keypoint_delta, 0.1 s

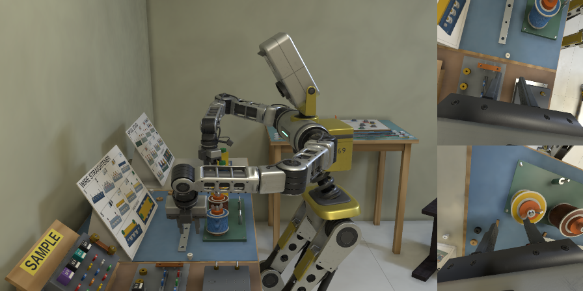R -46 615 1676, 0 100 -1, 47 -1 -88, 54. L -97 586 1157, 2 91 42, 100 0 -4, 35. Base. Camera 733, -1 28 96, 100 2 0

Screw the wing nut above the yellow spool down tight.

R520500514502500497498500505 L500500500 B500500500
